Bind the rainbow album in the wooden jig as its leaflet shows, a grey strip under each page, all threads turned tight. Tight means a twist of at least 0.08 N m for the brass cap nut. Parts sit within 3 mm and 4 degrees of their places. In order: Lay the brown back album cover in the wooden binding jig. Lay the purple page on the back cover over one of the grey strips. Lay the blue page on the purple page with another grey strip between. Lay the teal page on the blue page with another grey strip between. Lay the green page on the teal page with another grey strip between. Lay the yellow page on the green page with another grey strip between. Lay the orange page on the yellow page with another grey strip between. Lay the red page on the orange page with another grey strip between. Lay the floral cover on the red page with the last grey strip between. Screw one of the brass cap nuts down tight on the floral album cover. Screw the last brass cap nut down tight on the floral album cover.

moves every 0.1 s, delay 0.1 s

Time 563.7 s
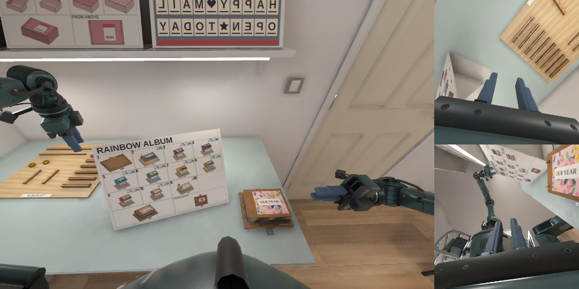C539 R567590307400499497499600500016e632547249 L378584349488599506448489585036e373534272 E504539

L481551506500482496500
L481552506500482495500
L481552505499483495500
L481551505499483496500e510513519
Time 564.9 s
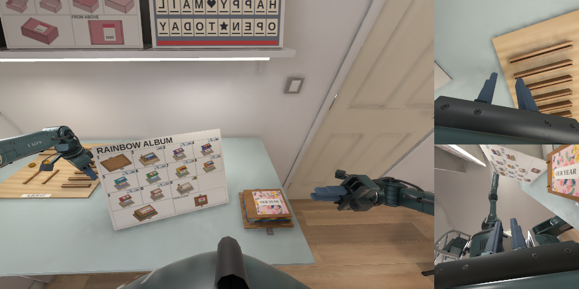C539 R567590307400499497499600500016e632547249 L362627354500600500414500550036e381547285 E504539

hold
B500501500
B500504499
B499507498
B498510497
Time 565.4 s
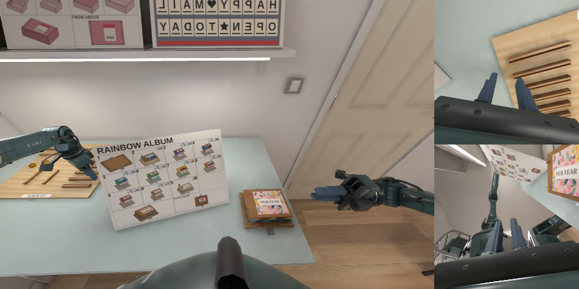C539 R567591307400499497499600500016e632547249 L362627354500600500414500550036e380547285 E504539

B498513496
B498516496
B497519495
B497522494
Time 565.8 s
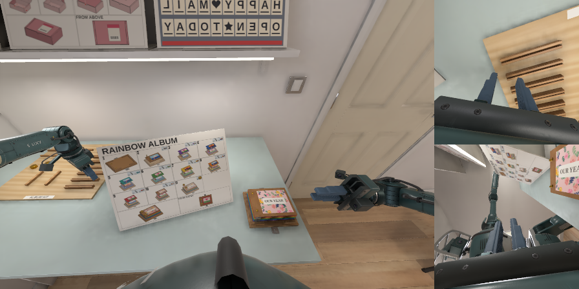C539 R567591307400499497499600500016e632547249 L362627354500600500414500550036e380547285 E504539

B497524493
B496527493
B496529492
B496531491
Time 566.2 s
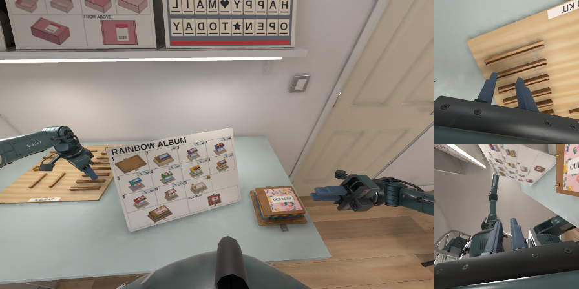C539 R567591307400499497498600500016e632547249 L362627354500600500414500550036e380547285 E504539

B495532491
B495534491
B495536490
B495538489
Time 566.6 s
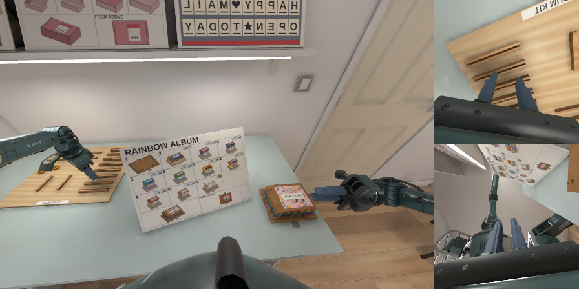C539 R567591307400498497498600500016e634547250 L362626354500600500414500550036e382547285 E504539

B494539489
B494539489
B495540489
B495540489
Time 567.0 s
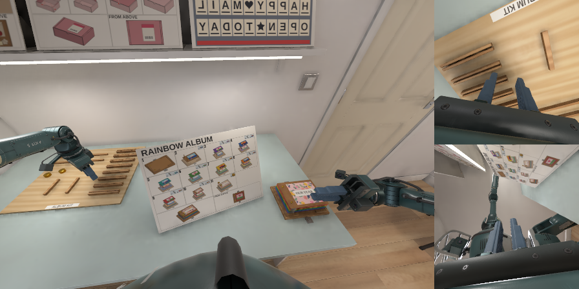C539 R567590307400499497499600500016e632547249 L362626354500600500414500550036e380547285 E504539

B495540489
B494540489
B494540489
B494540489
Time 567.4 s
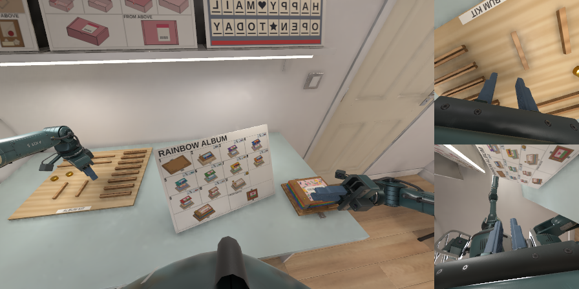C539 R567591307400499497499600500016e632547249 L362627354500600500414500550036e380547285 E504539

B495539489
B495538489
B495537490
B495536490
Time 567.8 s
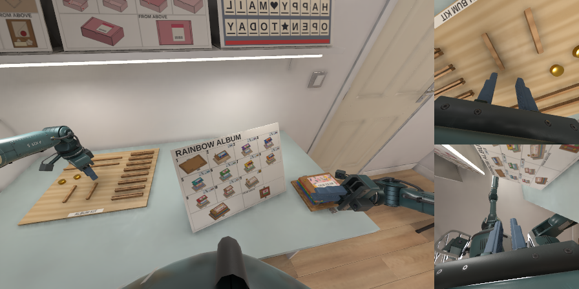C539 R567591307400499497499600500016e634547250 L362627354500600500414500550036e382547285 E504539

B495534491
B495532491
B496530492
B496528492
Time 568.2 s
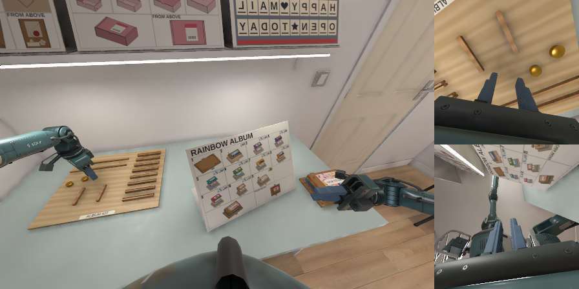C539 R567590307400499497499600500016e632547249 L362627354500600500414500550036e381547285 E504539

B496526493
B497524493
B497521494
B498518495
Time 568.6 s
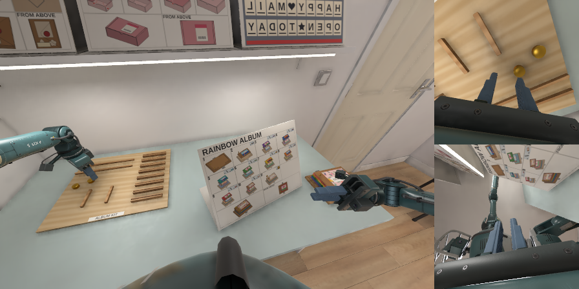C539 R567590307400499497499600500016e633547250 L362627354500600500414500550036e382547285 E504539

B498515496
B498512496
B498510497
B499507498
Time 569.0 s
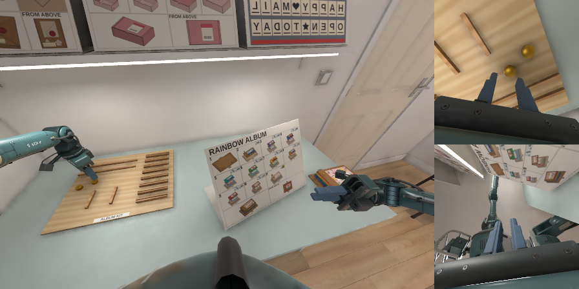C539 R567590307400499497499600500016e633547249 L362627354500600500414500550036e381547285 E504539

hold
hold
hold
hold
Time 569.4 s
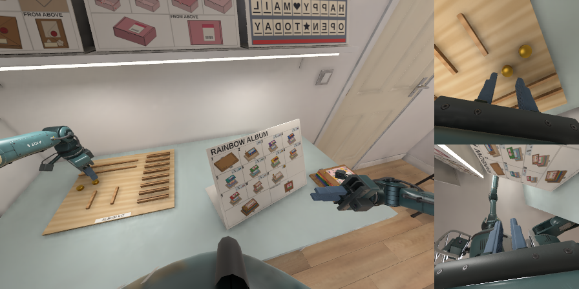C539 R567591307400498497498600500016e632547249 L362627354500600500414500550036e380547285 E504539

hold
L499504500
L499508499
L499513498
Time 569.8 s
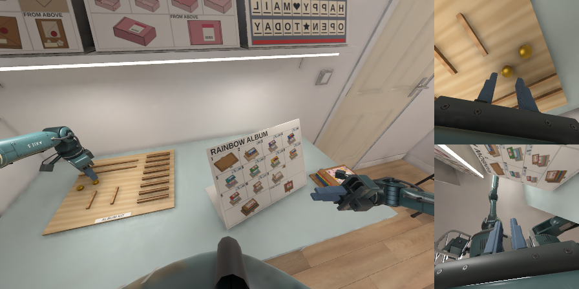C539 R567591307400499497499600500016e632547249 L362628354500600500414500550036e381548285 E504539

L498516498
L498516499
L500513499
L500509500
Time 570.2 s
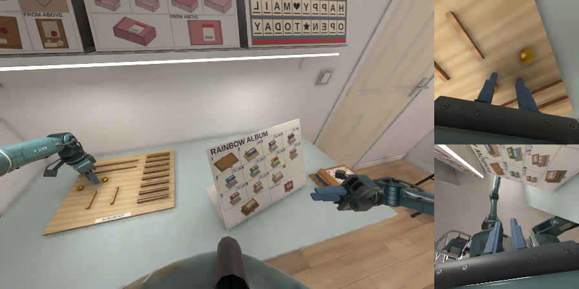C539 R567591307400499497499600500016e632547249 L361634353500600500414500550036e382551287 E504539

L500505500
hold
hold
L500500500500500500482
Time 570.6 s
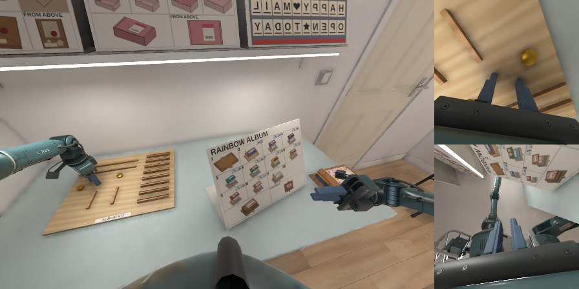C539 R567591307400499497499600500016e632547249 L361636353500600500414500550036e383552287 E504539

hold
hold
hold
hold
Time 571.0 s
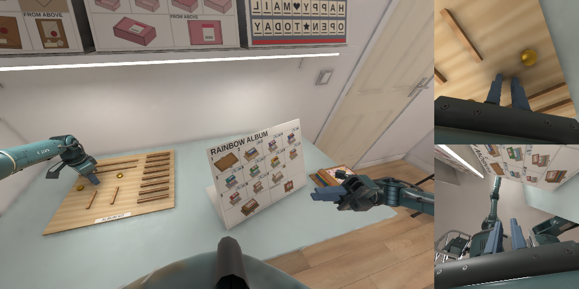C539 R567591307400499497499600500016e632547249 L361636353500600500414500550018e383552287 E504539

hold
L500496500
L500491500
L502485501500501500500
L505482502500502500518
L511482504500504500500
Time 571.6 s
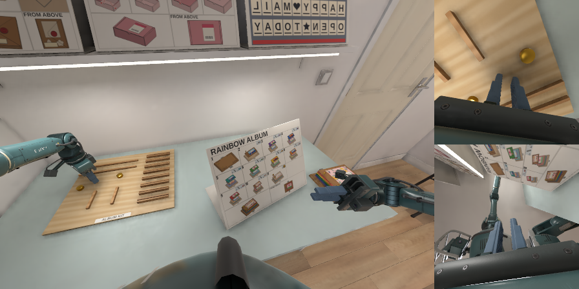C539 R567591307400499497499600500016e632547249 L362631353500600500414500551018e381549286 E504539

L517484506500506500500
L522489509500507500500
L525493510500508500500
L528499511500509500500
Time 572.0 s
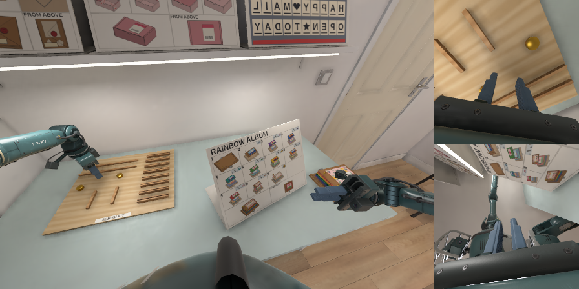C539 R567591307400499497499600500016e632547249 L368626356500600500418500557036e381546286 E504539

L529502511500509500500
L527504510500508499500
L523505509500506499500
L514504506500504500500
